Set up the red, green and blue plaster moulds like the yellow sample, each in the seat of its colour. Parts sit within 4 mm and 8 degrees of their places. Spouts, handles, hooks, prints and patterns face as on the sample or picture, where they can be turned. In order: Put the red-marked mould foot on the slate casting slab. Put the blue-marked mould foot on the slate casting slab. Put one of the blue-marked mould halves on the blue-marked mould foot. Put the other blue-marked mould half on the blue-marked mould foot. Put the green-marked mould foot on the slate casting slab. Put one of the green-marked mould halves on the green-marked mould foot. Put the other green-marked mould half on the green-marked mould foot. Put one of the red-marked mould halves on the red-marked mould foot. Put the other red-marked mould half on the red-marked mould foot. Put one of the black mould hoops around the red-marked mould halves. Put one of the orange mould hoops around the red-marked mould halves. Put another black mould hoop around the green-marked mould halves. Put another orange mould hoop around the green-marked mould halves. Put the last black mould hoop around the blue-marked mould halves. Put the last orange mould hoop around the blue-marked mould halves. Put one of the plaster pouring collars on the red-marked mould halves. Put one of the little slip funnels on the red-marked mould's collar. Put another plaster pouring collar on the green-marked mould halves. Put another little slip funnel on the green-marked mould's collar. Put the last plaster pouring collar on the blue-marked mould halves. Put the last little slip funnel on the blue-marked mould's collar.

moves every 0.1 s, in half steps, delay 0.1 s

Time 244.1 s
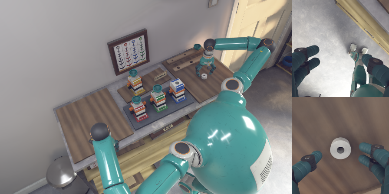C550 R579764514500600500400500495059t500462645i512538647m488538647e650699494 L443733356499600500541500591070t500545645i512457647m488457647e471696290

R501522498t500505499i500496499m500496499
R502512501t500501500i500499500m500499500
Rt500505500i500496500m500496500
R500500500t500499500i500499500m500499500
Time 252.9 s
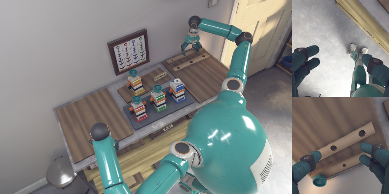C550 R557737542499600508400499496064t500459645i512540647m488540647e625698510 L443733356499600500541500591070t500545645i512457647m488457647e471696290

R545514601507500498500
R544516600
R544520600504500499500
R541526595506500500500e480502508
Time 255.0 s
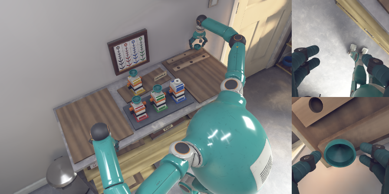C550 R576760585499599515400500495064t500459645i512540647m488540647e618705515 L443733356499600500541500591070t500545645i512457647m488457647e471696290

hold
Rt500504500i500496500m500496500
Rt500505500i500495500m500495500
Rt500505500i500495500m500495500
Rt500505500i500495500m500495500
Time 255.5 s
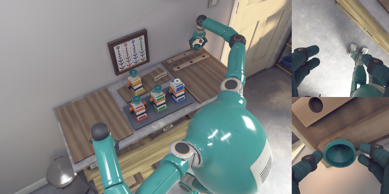C550 R576760585499599515400500495057t500463645i512537647m488537647e618705515 L443733356499600500541500591070t500545645i512457647m488457647e471696290

Rt500505500i500495500m500495500
Rt500505500i500495500m500495500
Rt500505500i500495500m500495500
Rt500499500i500499500m500494500
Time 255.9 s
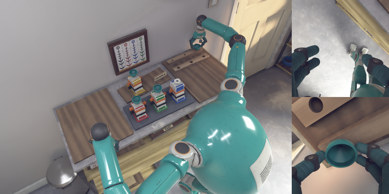C550 R576760585499599515400500495048t500467646i512532647m488532647e618705515 L443733356499600500541500591070t500545645i512457647m488457647e471696290

Rt500503499i500498499m500498499
Rt500508499i500495499m500495499
Rt500513497i500492498m500493498
hold
Rt500512497i500490498m500491498
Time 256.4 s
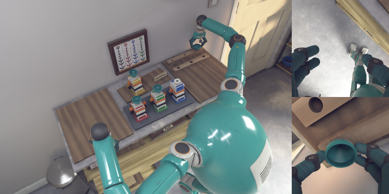C550 R576760585499599515400500495046t500468645i512531646m488531647e618705515 L443733356499600500541500591070t500545645i512457647m488457647e471696290

R500498500
R500496500
R500486500
R500476500
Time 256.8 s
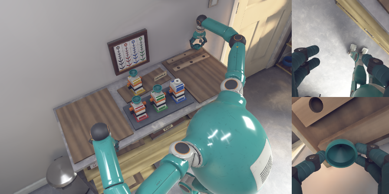C550 R576760585499599515400500495045t500469645i512531646m488531647e618705515 L443733356499600500541500591070t500545645i512457647m488457647e471696290

R498464495
R495456490
R486452472
R479454452
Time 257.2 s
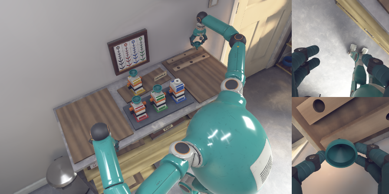C550 R576753584499599515400500495045t500469645i512531646m488530647e618703514 L443733356499600500541500591070t500545645i512457647m488457647e471696290

R471456431
R463458417
R459462410
R456466406
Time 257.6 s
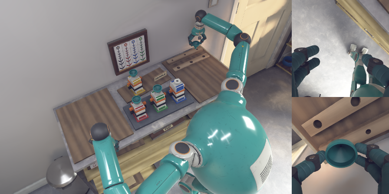C550 R570743571499599516400500495045t500469645i512531646m488530647e624700512 L443733356499600500541500591070t500545645i512457647m488457647e471696290

R457468405
R457470405
R457472405e494486498
R457472405
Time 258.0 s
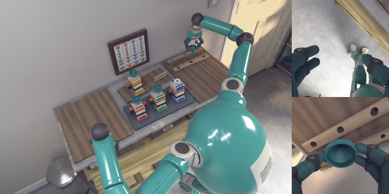C550 R561736550500599516400500495045t500469645i512531646m488530647e626698510 L443733356499600500541500591070t500545645i512457647m488457647e471696290

R458470403497500501500
R458472403
R455472404
R455472404
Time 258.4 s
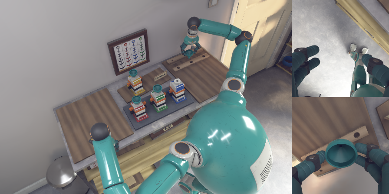C550 R552730529499599516400500495045t500469645i512531646m488530647e623696511 L443733356499600500541500591070t500545645i512457647m488457647e471696290

R457472405e451478506
R459472405e446474504
R457472405498500499500e439474504
R457474405e432472502
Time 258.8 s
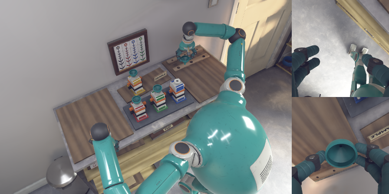C550 R542723506499599516400500495045t500469645i512531646m488530647e609690512 L443733356499600500541500591070t500545645i512457647m488457647e471696290

R458480407e431472497
R459484410e432472493
R464492420
R470500434
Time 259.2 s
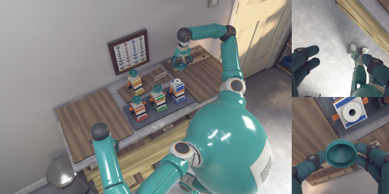C550 R534719489500599516400500495045t500469645i512531646m488530647e597685512 L443733356499600500541500591070t500545645i512457647m488457647e471696290

R480512453
R487522470497500501500
R495526485
R498522495
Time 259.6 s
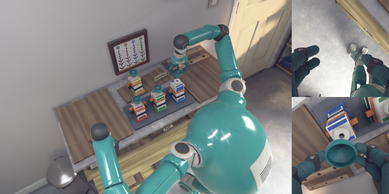C550 R529722478500599515400500495045t500469645i512531646m488530647e589683510 L443733356499600500541500591070t500545645i512457647m488457647e471696290

R500512500
hold
hold
R500500500
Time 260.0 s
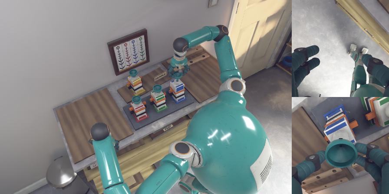C550 R529725477499599515400500495045t500469645i512531646m488530647e588684511 L443733356499600500541500591070t500545645i512457647m488457647e471696290

hold
R499504502499500502500
R499508502497500501500
R499508502497500501500
R500506500
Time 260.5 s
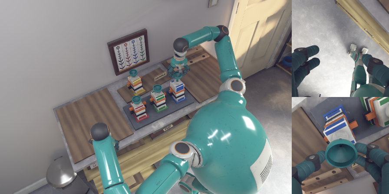C550 R529726477499599513400499495045t500469645i512531646m488530647e589685511 L443733356499600500541500591070t500545645i512457647m488457647e471696290

R500506500
R500508500
R500510500
R500510500
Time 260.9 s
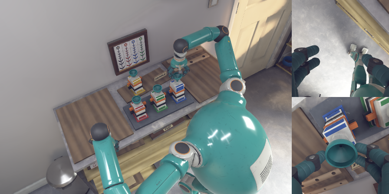C550 R529727477498599513400499495045t500469645i512531646m488530647e589686512 L443733356499600500541500591070t500545645i512457647m488457647e471696290

R500512500
R500514500
R500514500
R500512500
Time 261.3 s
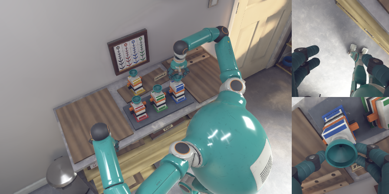C550 R529730477498599513400499495045t500469645i512531646m488530647e589687512 L443733356499600500541500591070t500545645i512457647m488457647e471696290

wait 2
Rt500509498i500493499m500494499
Rt500503500i500498500m500498500
Rt500499500i500501500m500501500
Rt500498500i500502500m500502500
Rt500497500i500503500m500503500
Rt500496500i500504500m500504500
Rt500493500i500506500m500507500
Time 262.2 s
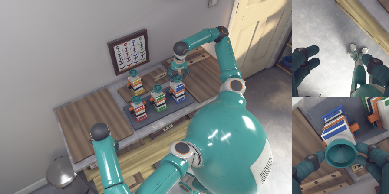C550 R529731477498599513400499495050t500466645i512533647m488533647e589687512 L443733356499600500541500591070t500545645i512457647m488457647e471696290

hold
Rm500504500
Rt500499500
R500498500
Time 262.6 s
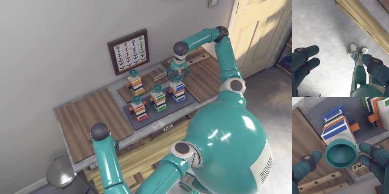C550 R529731477498599513400499495062t500460645i512538647m488539647e589687512 L443733356499600500541500591070t500545645i512457647m488457647e471696290

R502484501
R503470503
R511468506
R521474512
